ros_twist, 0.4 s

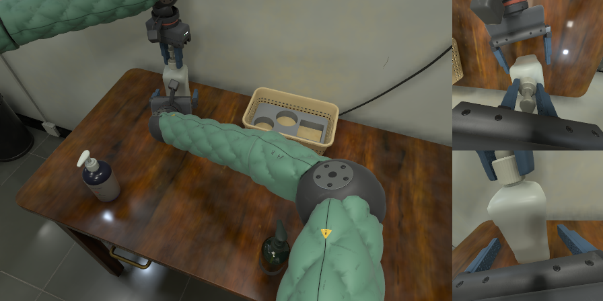R 834 485 72, 77 56 -31, 60 -80 1, 110. L 848 493 179, 0 0 -100, -17 99 0, 31. Base. Camera 346 -75 722, 49 36 -79, 60 -80 0

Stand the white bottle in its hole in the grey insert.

right_twist: {linear: {x: -0.142, y: -0.149, z: 0.065}, angular: {x: 0.00, y: 0.00, z: 0.00}}
right_gripper: {position: 0.110}
left_twist: {linear: {x: 0.044, y: -0.143, z: 0.152}, angular: {x: -0.01, y: -0.01, z: 0.67}}
left_gripper: {position: 0.000}
cmd_vel: {linear: {x: 0.000, y: 0.000}, angular: {z: 0.000}}
